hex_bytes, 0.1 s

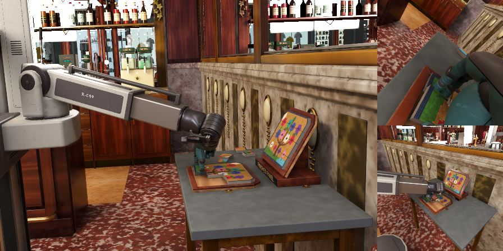R 23 378 1381, -9 97 22, -10 -23 97, 43, tips 15 16 122, 23 74 123, 6 73 123, -8 28 65, -17 31 57. Base. Camera 410, -1 16 99, 100 4 0

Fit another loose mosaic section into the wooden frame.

80280880A800800800B1B7F77A581A806830808802832813800800800800800800800800800
